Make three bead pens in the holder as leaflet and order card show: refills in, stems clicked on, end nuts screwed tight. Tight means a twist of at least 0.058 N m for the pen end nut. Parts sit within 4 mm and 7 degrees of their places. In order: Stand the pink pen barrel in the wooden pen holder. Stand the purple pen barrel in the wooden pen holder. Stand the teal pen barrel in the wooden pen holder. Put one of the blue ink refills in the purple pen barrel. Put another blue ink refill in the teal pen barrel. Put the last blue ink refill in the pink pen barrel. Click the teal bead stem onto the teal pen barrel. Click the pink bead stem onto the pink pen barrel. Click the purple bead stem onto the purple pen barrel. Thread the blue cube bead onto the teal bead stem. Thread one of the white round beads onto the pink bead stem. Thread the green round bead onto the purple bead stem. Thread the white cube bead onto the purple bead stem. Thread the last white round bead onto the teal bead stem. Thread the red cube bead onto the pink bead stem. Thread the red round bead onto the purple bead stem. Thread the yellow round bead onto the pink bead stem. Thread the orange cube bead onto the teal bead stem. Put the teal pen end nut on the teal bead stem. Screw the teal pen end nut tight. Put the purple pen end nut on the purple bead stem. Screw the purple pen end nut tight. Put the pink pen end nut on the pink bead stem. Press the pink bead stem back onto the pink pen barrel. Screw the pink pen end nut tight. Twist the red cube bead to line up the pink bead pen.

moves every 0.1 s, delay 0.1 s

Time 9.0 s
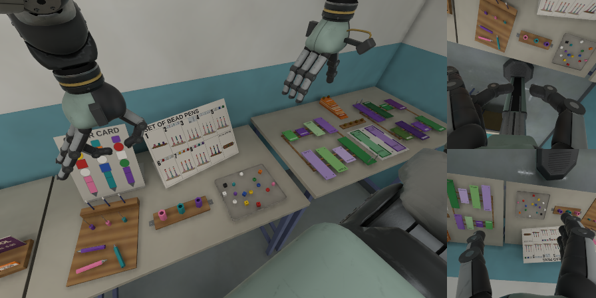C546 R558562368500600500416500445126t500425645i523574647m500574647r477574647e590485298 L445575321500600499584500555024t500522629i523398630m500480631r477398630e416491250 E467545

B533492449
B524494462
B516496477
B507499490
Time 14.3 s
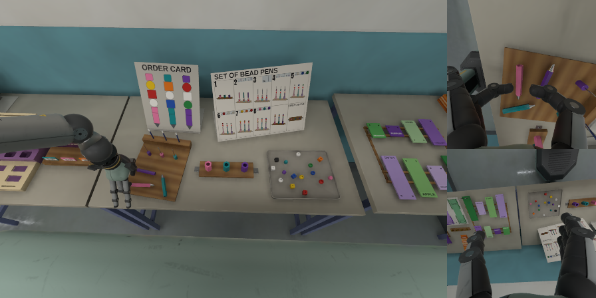C559 R628557312500600500400500504126t500425645i523574647m500574647r477574647e614481238 L411677320501600500505500600024t500522629i523398630m500480631r477398630e367557283 E502559

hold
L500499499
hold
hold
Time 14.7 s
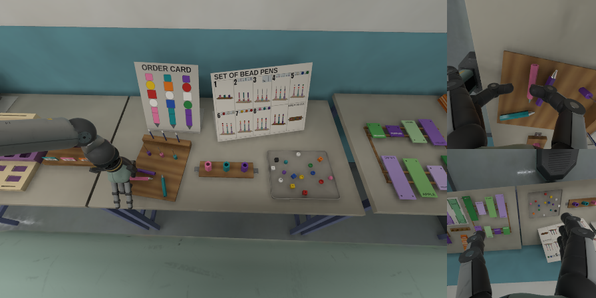C559 R628557312500600500400500504126t500425645i523574647m500574647r477574647e614481237 L410680320500600500504500600024t500522629i523398630m500480631r477398630e368559283 E502559

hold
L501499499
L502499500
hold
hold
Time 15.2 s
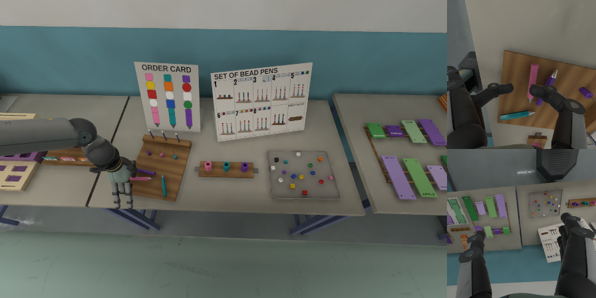C559 R628557312500600500400500504126t500425645i523574647m500574647r477574647e614481237 L411680320500600500504500600024t500522629i523398630m500480631r477398630e368559284 E502559

hold
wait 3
L500492499500496500500t500504500m500496500
L500484499500491500500t500507500m500493500
L502482501500484500500t500511501m500490500
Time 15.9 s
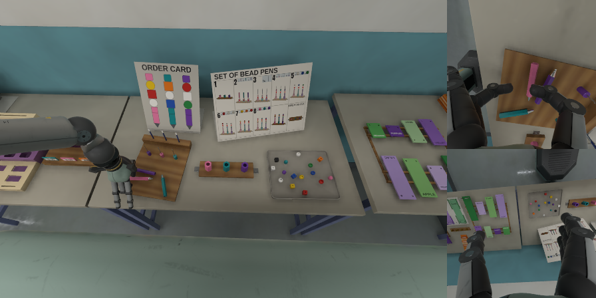C559 R628557312500600500400500504126t500425645i523574647m500574647r477574647e614481237 L411678320500600500499500600028t500523629i523398630m500478631r477398630e368558283 E502559

L504483502499477500500t500512503m500489503
L503485503499472500500t500512508m500488508
L503487504499470500500t500512512m500488512
L504488504499469500500t500510512m500489512e502497504
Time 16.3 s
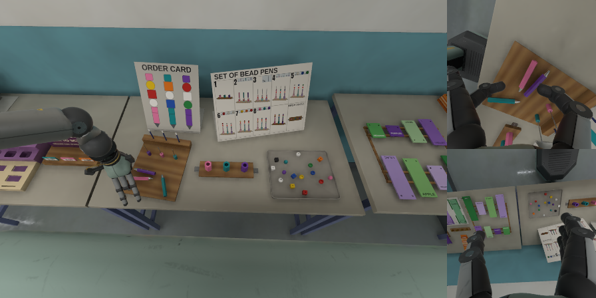C559 R628557312500600500400500504126t500425645i523574647m500574647r477574647e614481238 L412671321500600500464500593055t500537634i523398630m500464637r477398630e367556282 E502559

L505488503499469500500t500510508m500490508e502494505
L504488503499470500500t500510504m500490503
L503488504499470500500t500511501m500490501
L504488504500469500500t500512500m500489500
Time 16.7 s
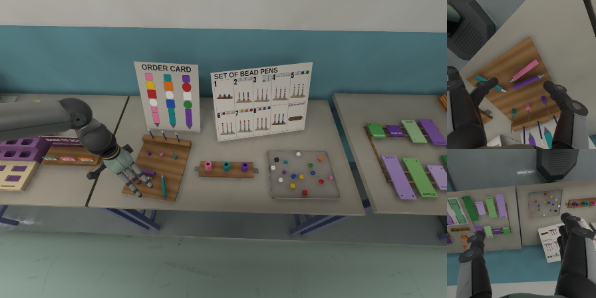C559 R628557312500600500400500504126t500425645i523574647m500574647r477574647e614480237 L414666323501600499426501567082t500550645i523398630m500450646r477398630e367554283 E502559

L505487504500469500500t500512500m500490500
L504488504500471500500m500493500
L504488504500474500500
L503490503500477501500
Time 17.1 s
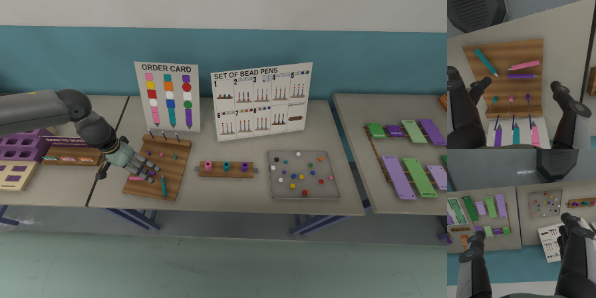C559 R628557312500600500400500504126t500425645i523574647m500574647r477574647e614480237 L416661326501600500404501528106t500562645i523398630m500439647r477398630e367554283 E502559

L502494502501481501500
L501501501501487500500
L501506500500493500500
L500505499
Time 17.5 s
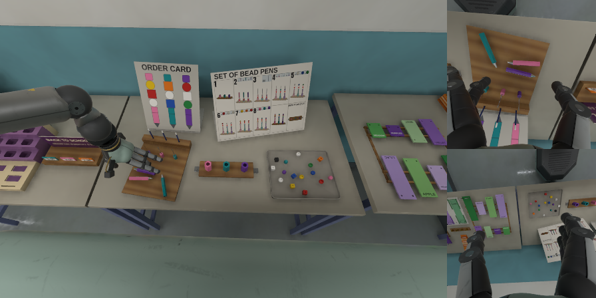C559 R628557312500600500400500504126t500425645i523574647m500574647r477574647e614480237 L416660327500600501400500503108t500564645i523398630m500438647r477398630e367554283 E502559

L500502499
hold
hold
hold
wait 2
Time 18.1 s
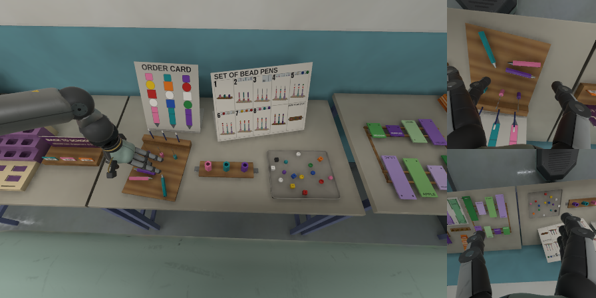C559 R628557312500600500400500504126t500425645i523574647m500574647r477574647e614480237 L416661327500600500400500502108t500564645i523398630m500438647r477398630e368555284 E502559

L497506498
L496514497e501503501
L496523496e503505504
L497528498
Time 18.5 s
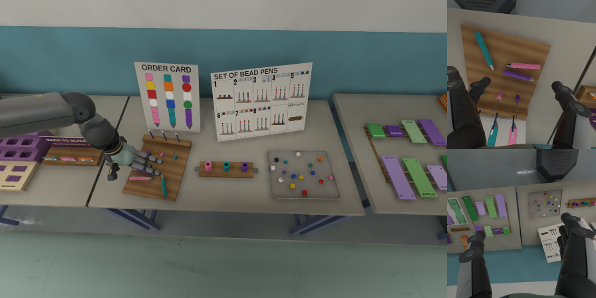C559 R628557312500600500400500504126t500425645i523574647m500574647r477574647e614481237 L415666326500600500400500502108t500564645i523398630m500438647r477398630e368556284 E502559

L498529498
L500527499
L500523499
L500519499
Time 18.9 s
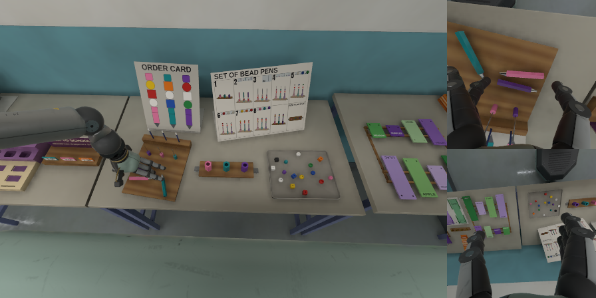C559 R628557312500600500400500504126t500425645i523574647m500574647r477574647e614480237 L415676326500600500400500502108t500564645i523398630m500438647r477398630e370560286 E502559

L500514499
L500510500
L500505499
hold
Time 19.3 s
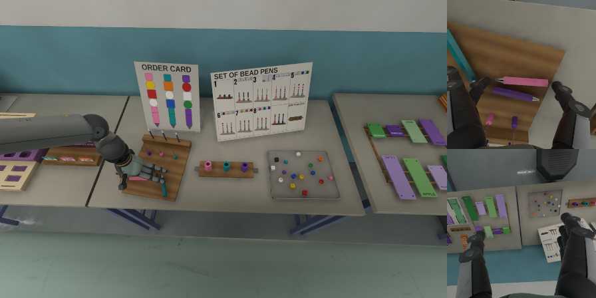C559 R628557312500600500400500504126t500425645i523574647m500574647r477574647e614480237 L415684326500600500400500502108t500564645i523398630m500438647r477398630e372564288 E502559

hold
L500499500
L500502500
L500504500
L500504499
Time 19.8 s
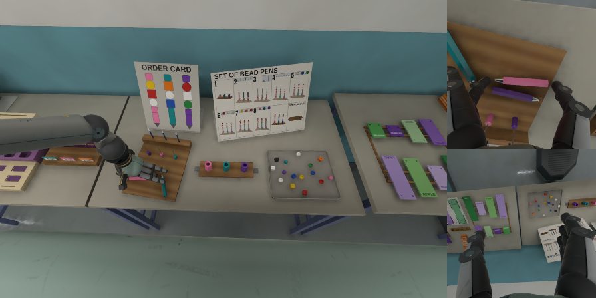C559 R628557312500600500400500504126t500425645i523574647m500574647r477574647e614480237 L415684326500600500400500502108t500564645i523398630m500438647r477398630e372564288 E502559

L500499499
hold
hold
hold
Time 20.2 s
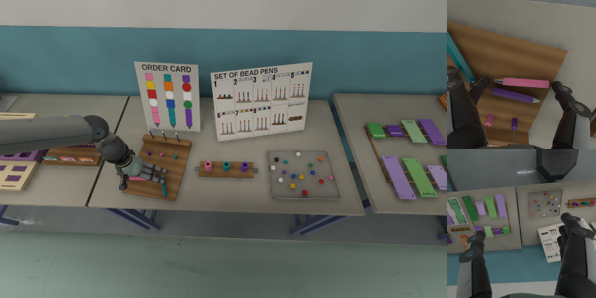C559 R628557312500600500400500504126t500425645i523574647m500574647r477574647e614480238 L415685326500600500400500502108t500564645i523398630m500438646r477398630e372565288 E502559

hold
hold
Lt500497500m500502500
Lt500493500m500506500
Lt500490500m500509500
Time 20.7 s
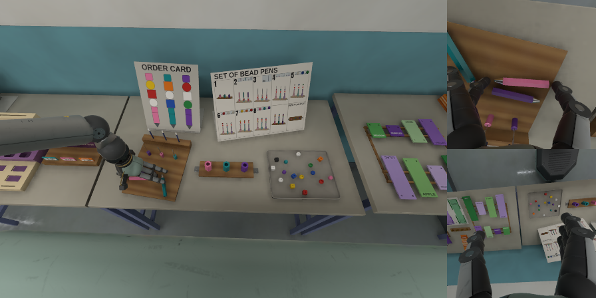C559 R628557312500600500400500504126t500425645i523574647m500574647r477574647e614480237 L415685326500600500400500502108t500563645i523398630m500438646r477398630e372565288 E502559

Lt500490500m500511500
Lt500492500m500506500
Lt500498500m500502500
Lt500503501i500501500m500506501r500501500
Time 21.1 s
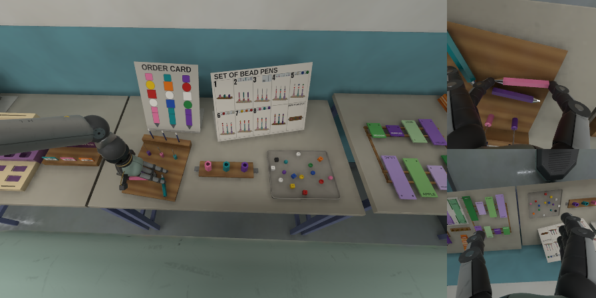C559 R628557312500600500400500504126t500425645i523574647m500574647r477574647e614480237 L415685326500600500400500502092t500555645i523398630m500446646r477398630e372565288 E502559

Li500503502m500507501r500503502
Lt500499500i500503503m500509501r500503503
Lt500496500i500501501m500507500r500501501
L499497499
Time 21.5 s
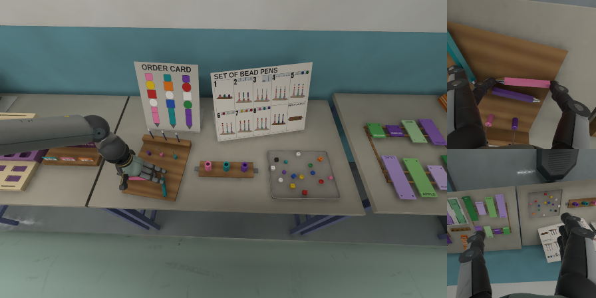C559 R628557312500600500400500504126t500425645i523574647m500574647r477574647e614480237 L415684326500600500400500502093t500558646i523404635m500448647r477404635e372565288 E502559

L499486499i500501500m500506500r500501500
L500471499
L500456498i500501501r500501501
L500450497500502500500i500504503r500504503
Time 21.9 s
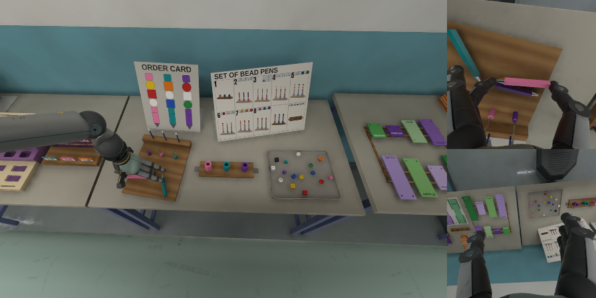C559 R628557312500600500400500504126t500425645i523574647m500574647r477574647e614480237 L415678326500600500400500502091t500557645i523405635m500448646r477405635e370562286 E502559

L500459498500511500500
L500476499499520500500i500501501r500501501
L501493500499528500500i500501500r500501500e503492506
L501503500499532501500e505498508
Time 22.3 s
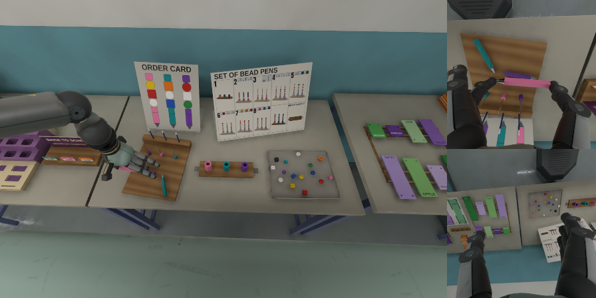C559 R628557312500600500400500504126t500425645i523574647m500574647r477574647e614480238 L415662326500600501401500514091t500557645i523408637m500448646r477408637e367555283 E502559

L501507499499534501500i500500499r500500499
L502508498498533500500i500501500r500501500
L501507498499533500500
L501506498499534500500e505499508
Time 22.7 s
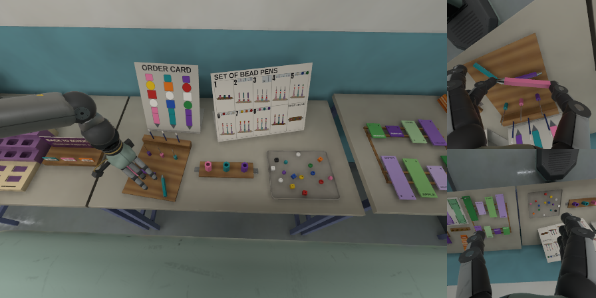C559 R628557312500600500400500504126t500425645i523574647m500574647r477574647e614481237 L415664325499600498419501558091t500557645i523408637m500448646r477408637e369556285 E502559

L502507499499534500500e506497510
L502506500499533499500
L501506499499534499500
L501506497499534499500
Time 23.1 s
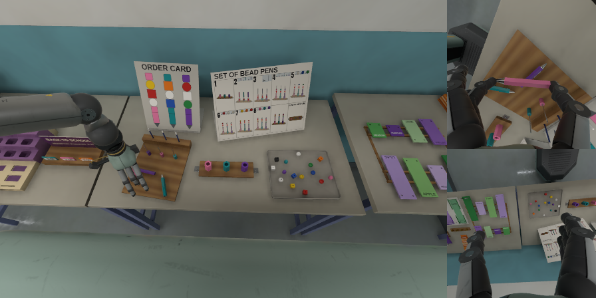C559 R628557312500600500400500504126t500425645i523574647m500574647r477574647e614480237 L416667325499600496463503593091t500557645i523409638m500448646r477409638e371554288 E502559

L501505497500533499500
L501505498500533499500
L501505498500534499500
L502504498500534499500e504496506
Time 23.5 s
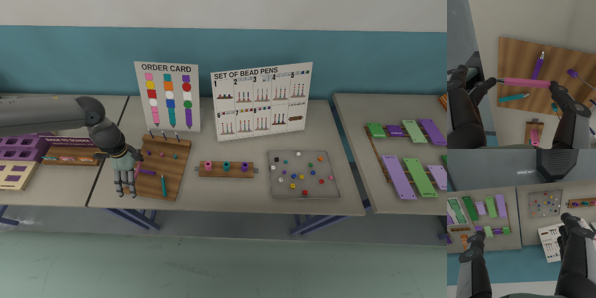C559 R628557312500600500400500504126t500425645i523574647m500574647r477574647e614480237 L417669325498600496507505600091t500557645i523409638m500448646r477409638e372555290 E502559

L502503498500534499500
L501503497500533499500
L501504496501533498500
L501503496501533498500e499504498
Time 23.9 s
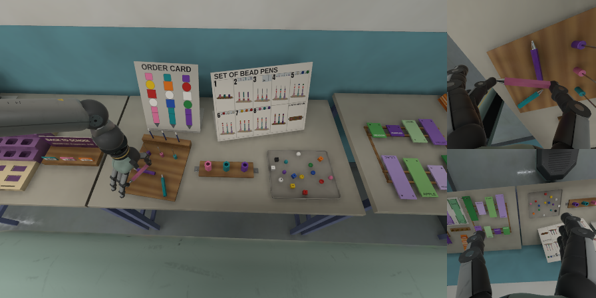C559 R628557312500600500400500504126t500425645i523574647m500574647r477574647e614480237 L417671324498600496556505583091t500557645i523409638m500448646r477409638e373554292 E502559

L500503496501534499500e500507498
L501503496501534499500e500504499
L501504496501534499500e501500501
L501504496501534499500e501500501
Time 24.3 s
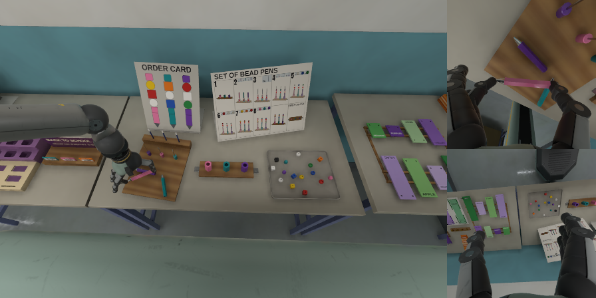C559 R628557312500600500400500504126t500425645i523574647m500574647r477574647e614480237 L418674323498600497592503539091t500557645i523409638m500448646r477409638e372556290 E502559

L501503496501534499500e498504497
L501503495502533499500e498505496
L501504496502532500500e499504498
L501504496501531500500e501502501
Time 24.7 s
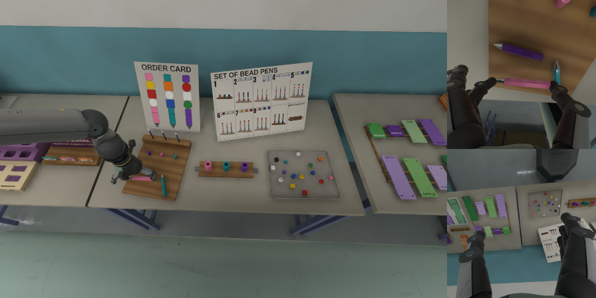C559 R628557312500600500400500504126t500425645i523574647m500574647r477574647e614480237 L418676321499600499599501489091t500557645i523409638m500448646r477409638e372556289 E502559

L500505497501526500500e502501502
L500507498501520500500e503502503
L500513498500511500500e505504506
L500516499e506509506
